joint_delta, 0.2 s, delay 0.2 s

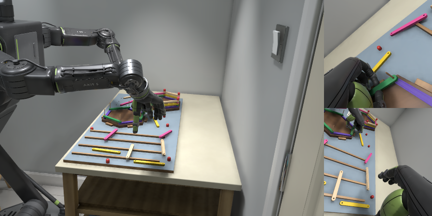R joints 82 37 -72 52 112 -74 -60, 619 -231 177, 2 7 -100, 33 94 7, 96, tips 15 -12 123, 21 106 124, 4 106 125, -13 107 122, -28 104 102. L joints 89 41 -116 100 42 -52 86, 544 176 32, 0 -1 -100, -100 -2 0, 3, tips 17 -33 106, 19 -58 108, 7 -44 67, -10 -42 60, -22 -40 54. Torso joints 434. Base. Camera 760 -1135 557, -9 94 -34, 99 11 5

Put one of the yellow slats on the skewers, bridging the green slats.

R501501497501502501500500t500500500i500500500r500500500 L528506501516527489487505t500503500i499495500m500501504r500501503l500500502 B500500500
